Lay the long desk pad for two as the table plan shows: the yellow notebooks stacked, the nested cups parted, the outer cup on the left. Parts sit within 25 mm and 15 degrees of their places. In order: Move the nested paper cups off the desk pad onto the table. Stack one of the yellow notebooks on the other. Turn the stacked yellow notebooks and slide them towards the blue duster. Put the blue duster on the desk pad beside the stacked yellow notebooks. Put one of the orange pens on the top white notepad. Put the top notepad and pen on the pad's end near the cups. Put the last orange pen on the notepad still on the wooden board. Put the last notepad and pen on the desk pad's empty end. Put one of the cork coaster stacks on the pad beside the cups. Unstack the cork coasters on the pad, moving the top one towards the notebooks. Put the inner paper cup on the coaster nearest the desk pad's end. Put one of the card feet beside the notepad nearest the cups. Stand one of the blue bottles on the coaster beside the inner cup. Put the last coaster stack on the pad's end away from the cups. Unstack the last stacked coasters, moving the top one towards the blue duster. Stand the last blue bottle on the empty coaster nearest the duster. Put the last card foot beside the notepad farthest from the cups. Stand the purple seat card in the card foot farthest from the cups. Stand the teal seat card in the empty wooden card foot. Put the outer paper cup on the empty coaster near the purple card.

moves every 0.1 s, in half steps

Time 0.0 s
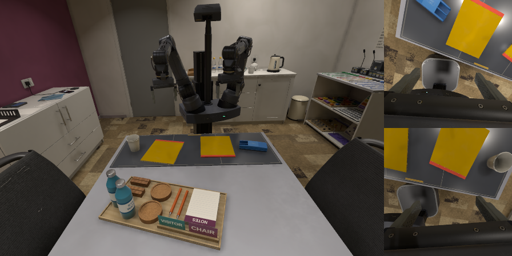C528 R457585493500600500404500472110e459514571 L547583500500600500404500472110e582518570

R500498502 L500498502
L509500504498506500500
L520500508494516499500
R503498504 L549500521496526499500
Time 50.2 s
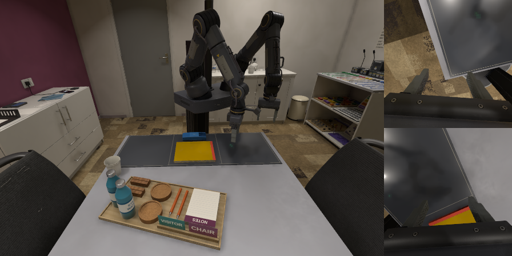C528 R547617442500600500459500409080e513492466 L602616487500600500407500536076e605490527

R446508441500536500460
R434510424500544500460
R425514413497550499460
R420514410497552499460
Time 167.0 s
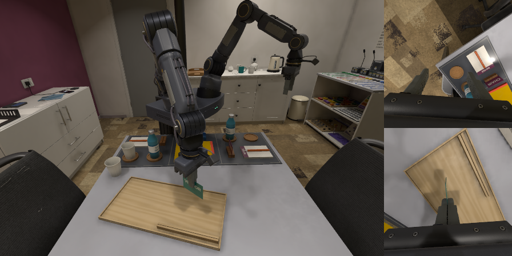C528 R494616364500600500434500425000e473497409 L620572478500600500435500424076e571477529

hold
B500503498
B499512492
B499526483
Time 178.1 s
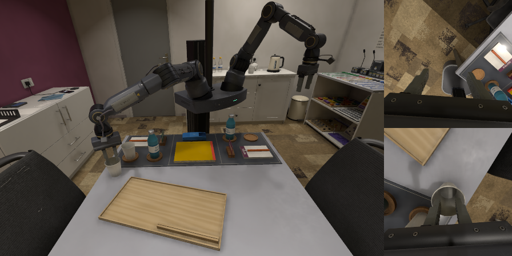C528 R402629417500600500413500451028e469540446 L644572485500600500417500445076e611477547

R499518503
hold
hold
hold
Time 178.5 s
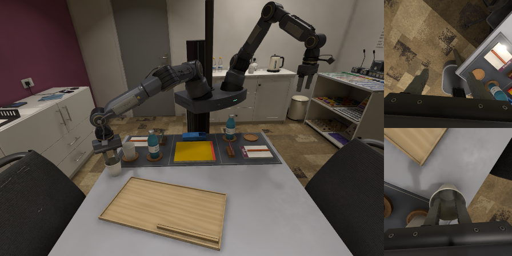C528 R402631417500600500413500451028e468542446 L644572485500600500417500445076e611477547

hold
R501498502500500500513
hold
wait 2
R501496504
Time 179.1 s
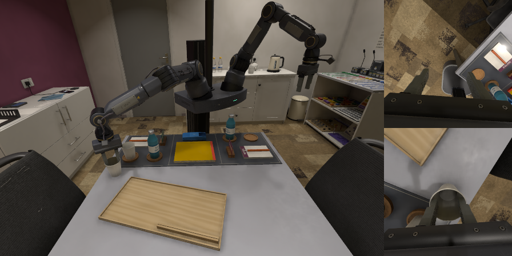C528 R402631417500600500413500451039e468542446 L643572485500600500417500445076e611477547

R501488504
R501476502
R505468502
R514466503
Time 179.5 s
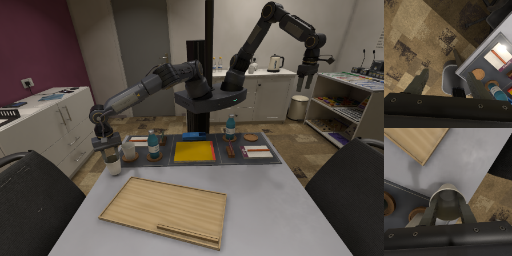C528 R402627417500600500413500451039e469539446 L643572485500600500417500445076e611477547

R534468504
R556474507
R580480508
R600484511
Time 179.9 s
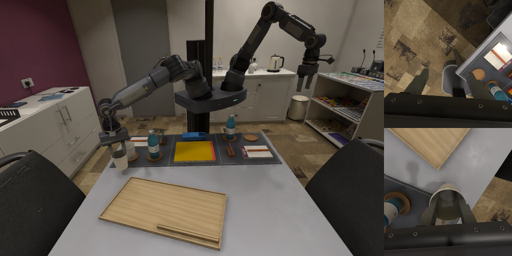C528 R414622418500600500413500451039e480531444 L644572485500600500417500445076e611477547

R612488513
R614492515500498500500
R613494515
R615492516502498499500
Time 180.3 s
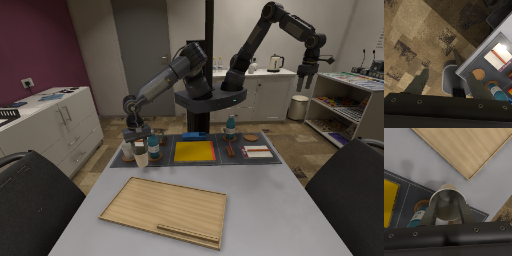C528 R438620420500600499413499450039e501521445 L644572485500600500417500445076e611477547

R614490519502496499500
R614490519500494500500
R617488520500494500500
R613484522500494500500
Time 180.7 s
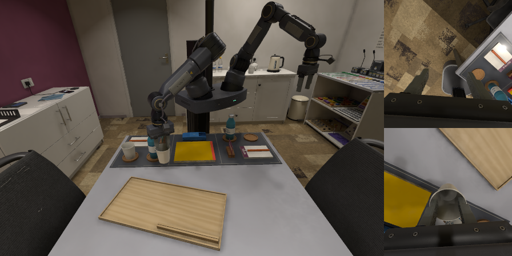C528 R463618424499600499415499447039e520513452 L644572485500600500417500445076e611477547

R611482522502494499500
R612480524501492497500
R609478527500490500500
R608476530500490500500
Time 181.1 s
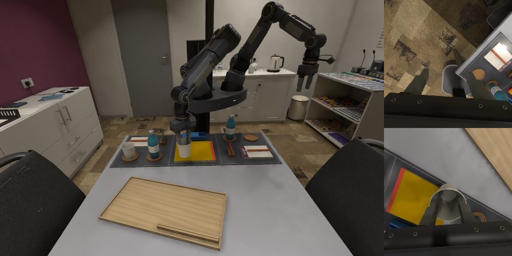C528 R488614429499600500418499442039e537506465 L644572485500600500417500445076e611477547

R608476532502490499500
R609474534502490499500
R605476535500488500500
R607476539499488498500
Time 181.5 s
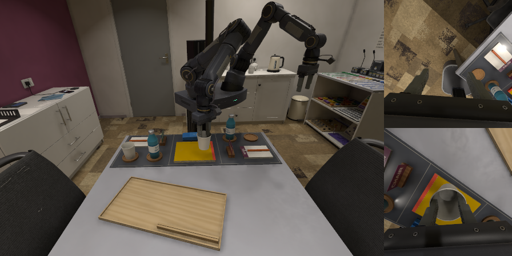C528 R512609436499600500423499436039e551501482 L644572485500600500417500445076e611477547

R604478542499488498500
R604482544502486499500
R604486548502486499500
R603490553500486500500
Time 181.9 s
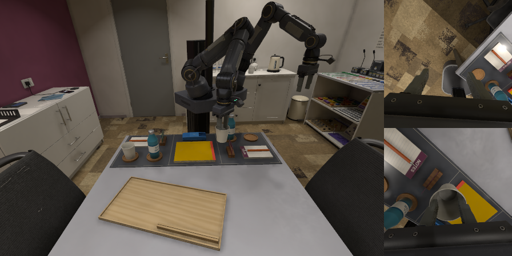C528 R535605445499600500430500428039e560499502 L644572485500600500417500445076e611477547

R597496558499488498500
R597504564499486498500
R589512567500486500500
R586520570502488499500
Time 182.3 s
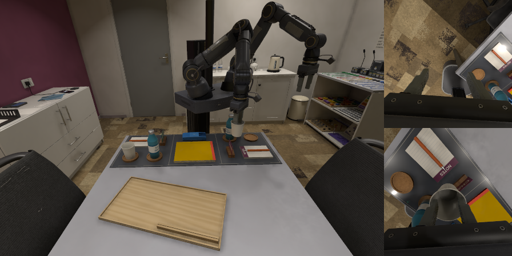C528 R556606459499600499438499422039e565500521 L644572485500600500417500445076e611477547

R583528571502488499500
R578536575499488498500
R574542577499490498500
R568548577502490499500
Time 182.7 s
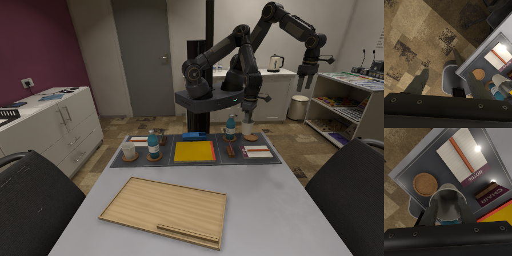C528 R573614475500600499444499417039e568506536 L644572485500600500417500445076e611477547

R554548565502490499500
R542546555499492498500
R524538536499496498500
R512530519
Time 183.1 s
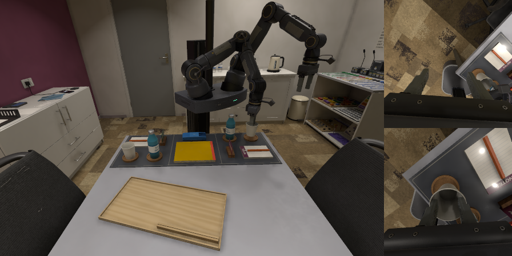C528 R583624487500600499449499414039e570513544 L644572485500600500417500445076e611477547

R503526507
R501524502
R498514501
hold
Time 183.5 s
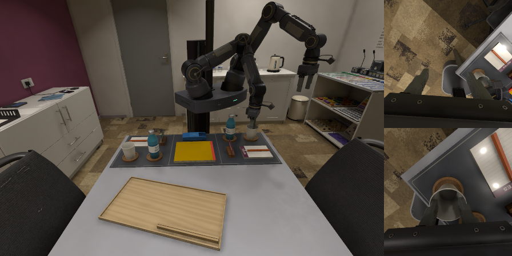C528 R584629487500600500449500414039e572516543 L644572485500600500417500445076e611477547

hold
R496500501500500500490
hold
hold
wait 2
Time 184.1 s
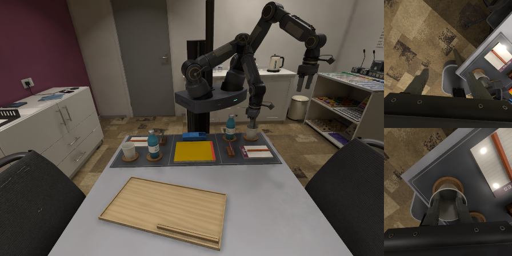C528 R584629487500600500449500414029e572516543 L644572485500600500417500445076e611477547

hold
R498490501
R498474501
R497460497
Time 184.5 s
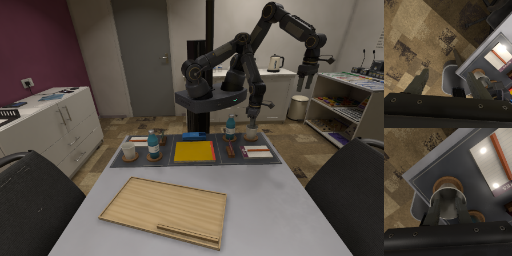C528 R584626487500600500449500414029e571514544 L644572485500600500417500445076e611477547

R495454491
R492442484500500500540
R488422475500502500500
R485404465
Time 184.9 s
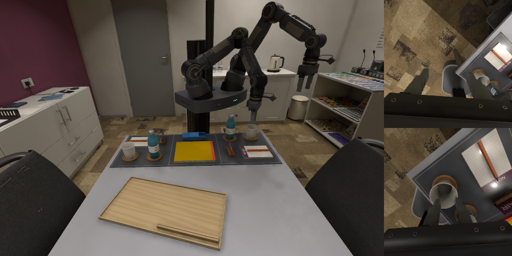C528 R582613484500600499449500414029e567506544 L644572485500600500417500445076e611477547

R482396458500504500500
R480392454501506502500
R479394455503506503500
R477398457503508501500
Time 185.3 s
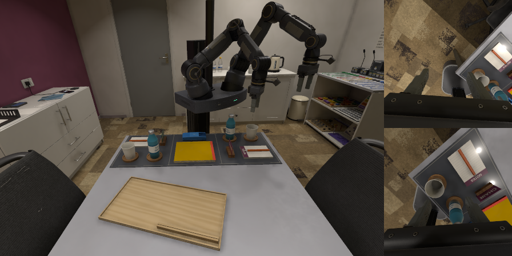C528 R579590474499600501446500416069e560496541 L644572485500600500417500445076e611477547

R476406464501510502500
R477420474498508501500
R483438483497506499500
R488462492
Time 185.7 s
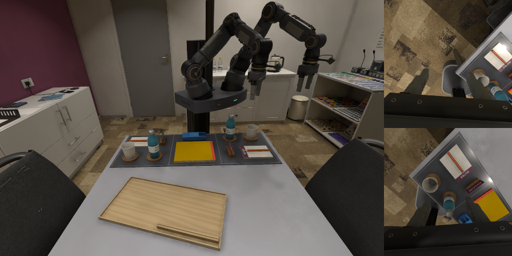C528 R574573468500600500441500420069e555490540 L644572485500600500417500445076e611477547

R494484496
hold
hold
hold
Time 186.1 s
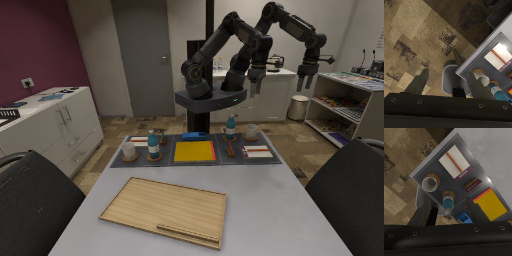C528 R574571468499600500440500420069e554489540 L644572485500600500417500445076e611477547

hold
hold
R496500501
hold
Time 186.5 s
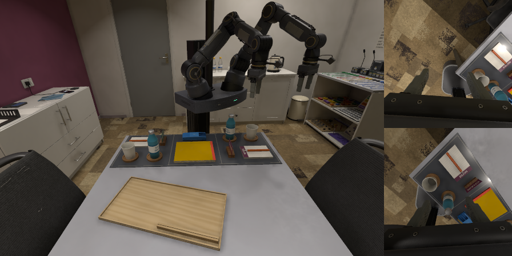C528 R574571468499600500440500420069e554489540 L644572485500600500417500445076e611477547

R496498501
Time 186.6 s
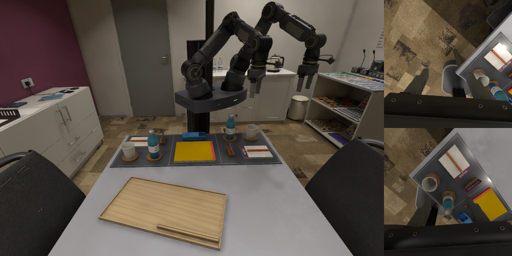C528 R574571468499600500440500420069e554489540 L644572485500600500417500445076e611477547

hold
hold
hold
hold
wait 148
done
